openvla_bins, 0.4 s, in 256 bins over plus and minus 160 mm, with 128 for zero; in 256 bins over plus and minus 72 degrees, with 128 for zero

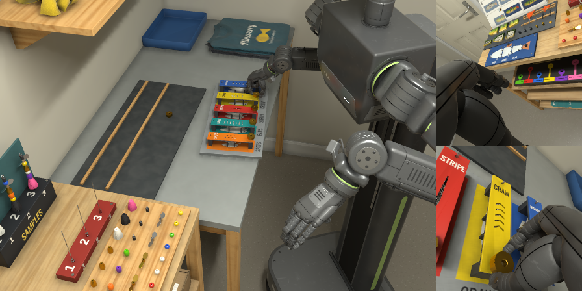R 142 -196 1820, 2 74 67, -86 -33 39, 15, tips 12 20 105, 13 57 106, 5 37 54, -8 35 48, -18 34 43. L 176 165 961, 2 74 67, 90 -31 31, 81, tips 13 10 103, 18 -89 104, 3 -90 105, -11 -90 102, -24 -88 86. Base. Camera 1963, -2 -74 -67

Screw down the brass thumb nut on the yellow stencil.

129 129 128 126 65 71 71 128 125 128 128 132 128 128 127 133 129 127 131 128 127 131 128 127 128 128 128 128 255 128 128 128 128 128 128 128 128 128 128 128 128 128 128 128 128 128 128
